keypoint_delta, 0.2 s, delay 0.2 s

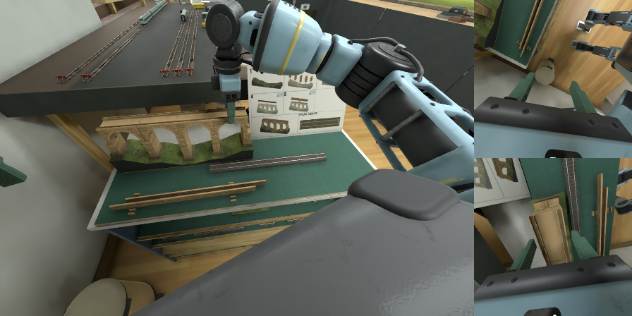R -22 281 421, 0 100 1, 13 1 -99, 70. L -253 155 66, -1 100 -1, 43 0 -90, 70. Base. Head -26 50. Camera 474, 0 77 64, 100 0 0

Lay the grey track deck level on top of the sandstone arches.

R566470477503500481498500520 L500500500 B500500500 E501500
